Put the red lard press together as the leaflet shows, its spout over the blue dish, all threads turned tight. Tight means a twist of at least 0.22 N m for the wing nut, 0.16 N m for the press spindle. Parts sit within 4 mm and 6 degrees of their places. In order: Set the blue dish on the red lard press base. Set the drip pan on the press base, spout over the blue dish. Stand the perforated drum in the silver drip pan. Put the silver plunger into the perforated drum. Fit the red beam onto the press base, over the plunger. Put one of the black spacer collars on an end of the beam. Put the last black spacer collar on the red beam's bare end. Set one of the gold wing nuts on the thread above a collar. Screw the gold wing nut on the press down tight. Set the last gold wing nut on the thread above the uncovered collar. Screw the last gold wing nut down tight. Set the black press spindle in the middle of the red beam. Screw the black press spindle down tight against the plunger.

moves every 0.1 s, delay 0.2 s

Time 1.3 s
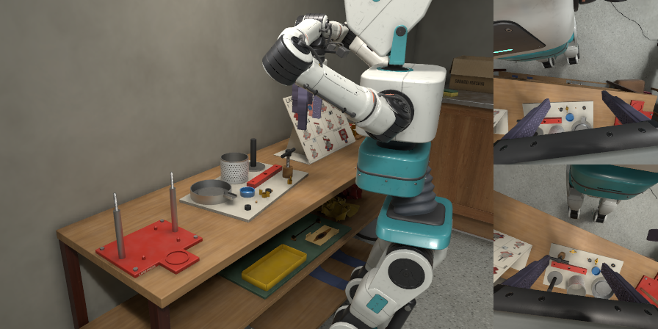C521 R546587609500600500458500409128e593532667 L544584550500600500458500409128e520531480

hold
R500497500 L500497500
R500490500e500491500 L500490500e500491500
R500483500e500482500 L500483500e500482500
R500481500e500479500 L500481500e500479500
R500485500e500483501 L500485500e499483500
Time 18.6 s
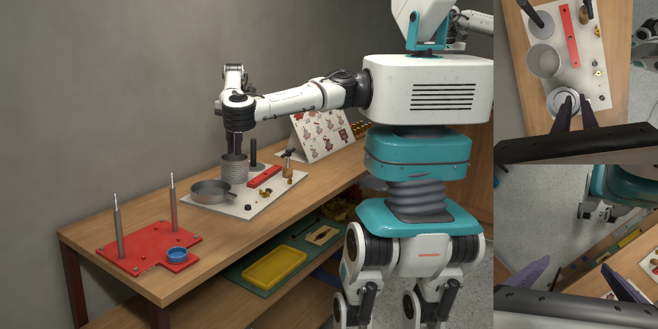C521 R675579629500600500400500500128e742532600 L492623600500600500578500437020e493569526

L500500500 B490501420
B490501423
B490501426
B491500429
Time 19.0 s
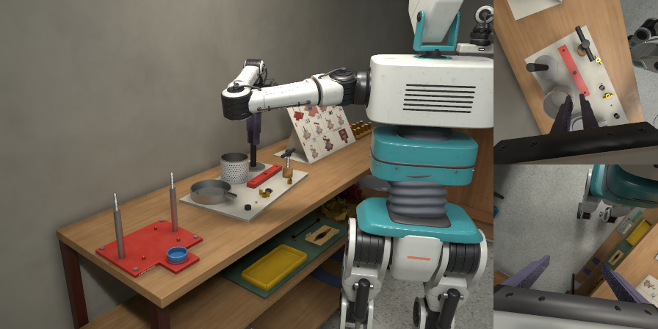C521 R694579609500600500403500524128e752532565 L510623626500600500560500420020e493569555

B492500433
B493500438
B493501443
L499500500 B493501448
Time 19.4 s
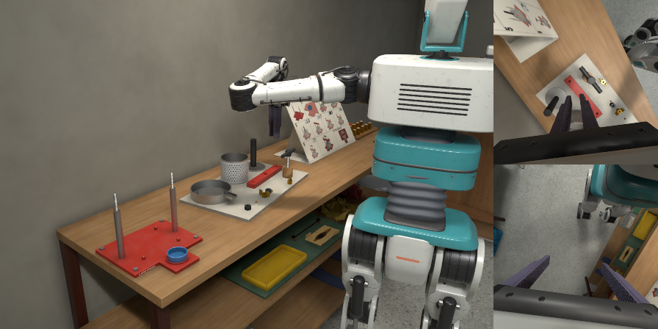C521 R707579590500600500410500544128e754532534 L530623645500600500542500409020e498569578

B494500454
B495500461
L500500500 B496500468
B497500475
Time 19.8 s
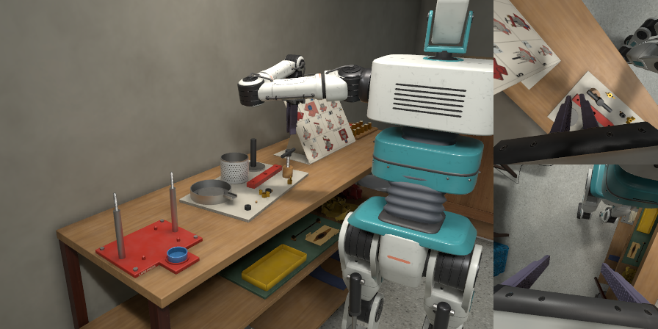C521 R713579575500600500417500556128e751532513 L545623655500600500529500404020e504569593

L499500499 B498500482
R500500501 L499500499 B499500489
B499500497
L499500500500499500500 B499500507
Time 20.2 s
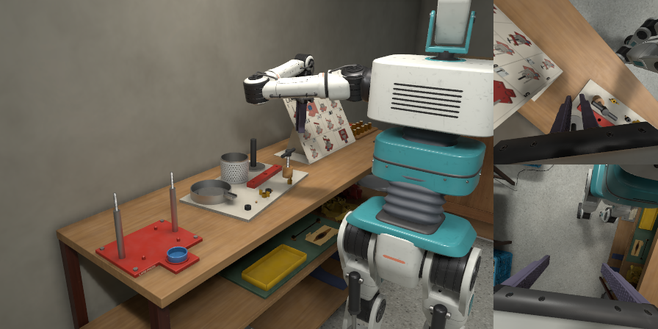C521 R715579568500600500421500561128e749532505 L552623658500600500523500403020e508569599

L500500500 B498500519
B496500531
R499500501 L499501500 B495500542
B494500552
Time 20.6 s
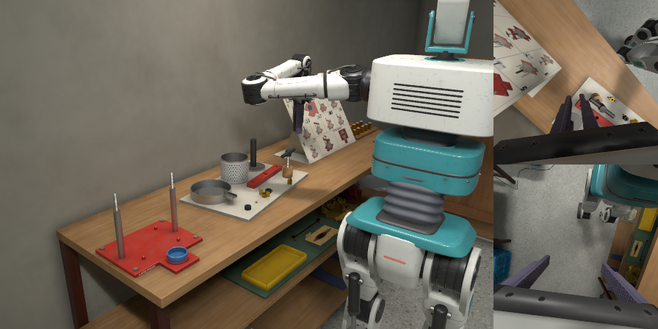C521 R712579573500600500418500557128e750532511 L545623654500600500529500404020e504569592

L499500500 B492499560
L499500499 B491499566
B491500571
B491500575
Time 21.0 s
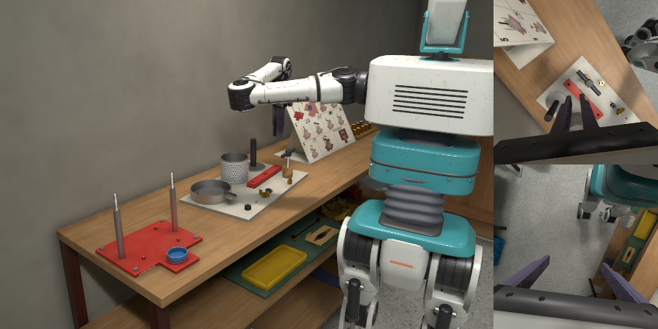C521 R701579586500600500409500541128e749532532 L521623635500600500545500411020e493570567

R499500501 B491499575
B491499573
B491499570
B492500565
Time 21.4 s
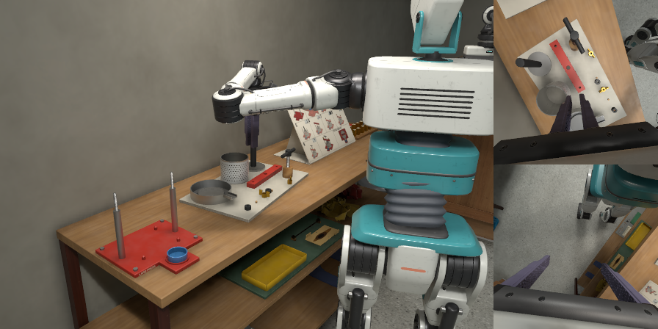C521 R683579599500600500402500519128e743532558 L498623605500600500565500424020e486570532

B493500557
B494500548
R501500500 B495499538
L501499501 B497500527
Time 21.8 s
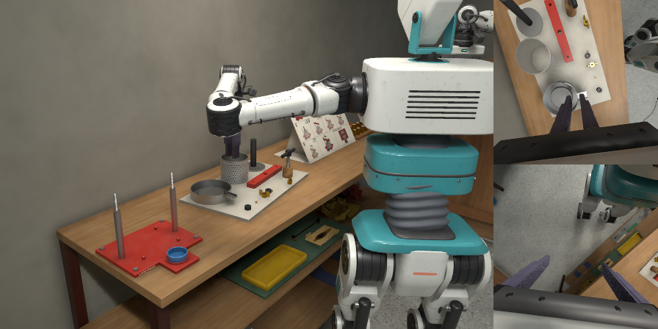C521 R668579606500600500400500501128e734532577 L484623579500600500577500437020e485570505

R501500500 B499500514
R501500500 L500500502
hold
hold
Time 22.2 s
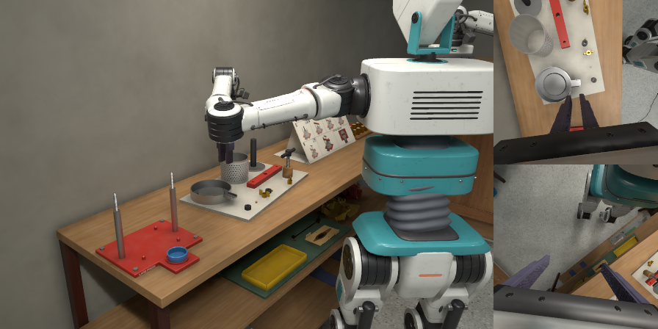C521 R664579608500600500400500496128e731532582 L482623572500600500581500441020e486569498

R500500500
hold
hold
L493504507
L485509514
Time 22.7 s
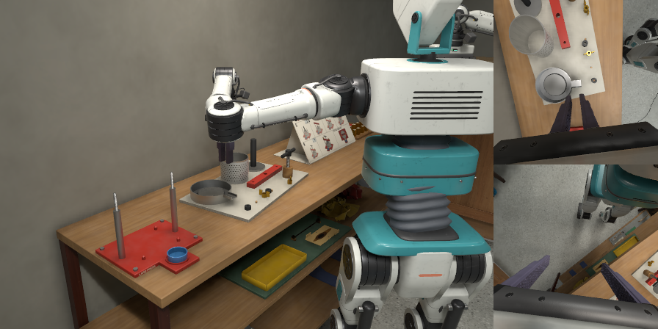C521 R664579608500600500400500496128e732532582 L482623572500600500581500441020e486569498

L478514522500501500500
L472518529500502500500
L468520532500503500500
L467521533
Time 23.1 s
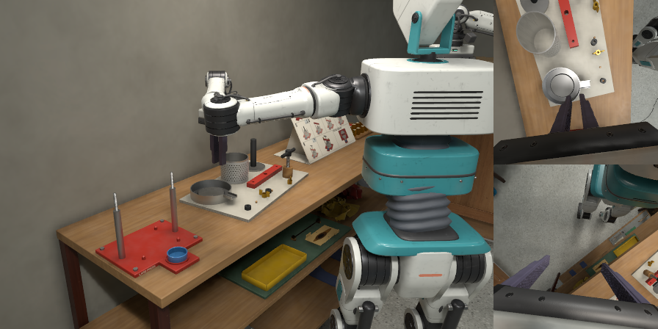C521 R664579608500600500400500496128e732532582 L473628581500600500580499440020e483566507

L468521532501502501500
L470522529501502501500
L477523523501502501500
L485522516
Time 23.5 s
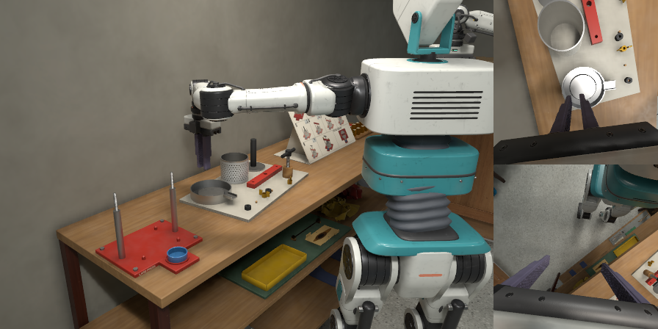C521 R664579608500600500400500496128e732532581 L459638595501600499578499437020e480562524

L491517509
L496512504
L498506501
L500502500
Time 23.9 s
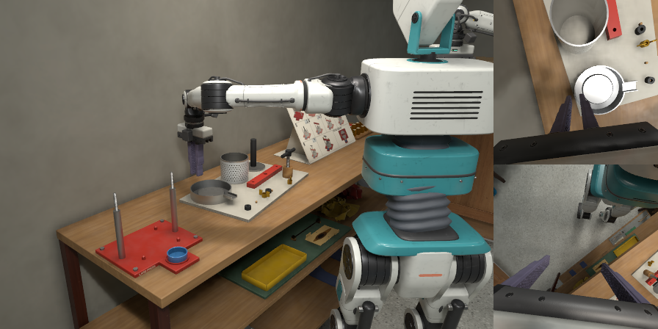C521 R664579608500600500400500496128e732532581 L454646599500600500577500436020e479561531

hold
hold
hold
L500509499500498500500
L499518499500496500500
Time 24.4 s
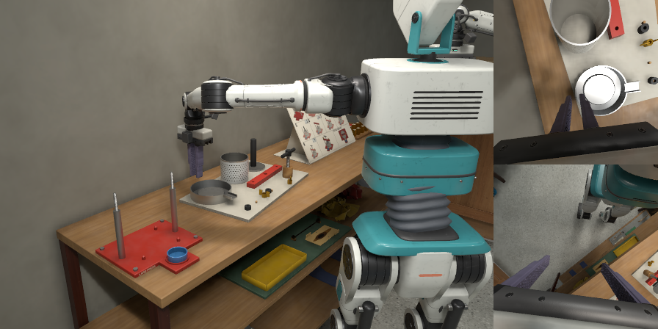C521 R664579608500600500400500496128e732532582 L454646599500600500577500436020e479561531

L499523499
L499523500
L500517500
L500510500
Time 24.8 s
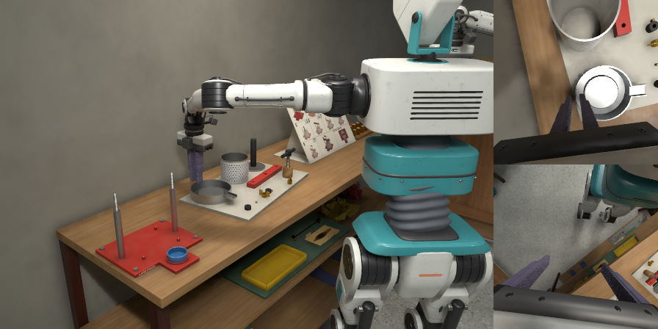C521 R664579608500600500400500496128e732532582 L454654599500600500579500439020e480562534

L500505500
hold
hold
L500500500500500500480
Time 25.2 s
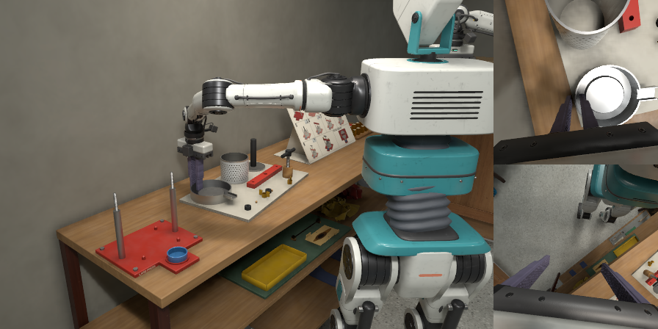C521 R664579608500600500400500496128e732532582 L454658599500600500579500439020e480562535

hold
hold
hold
hold
hold
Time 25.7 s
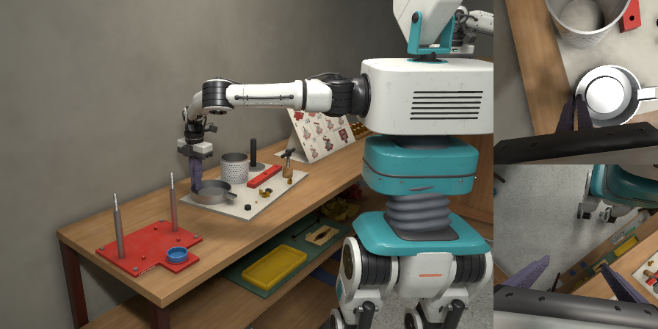C521 R664579608500600500400500496128e732532582 L454658599500600500579500439004e480562535

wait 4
L501500501
hold
hold
L500500501
hold
L500498501
L500488501
L500476500
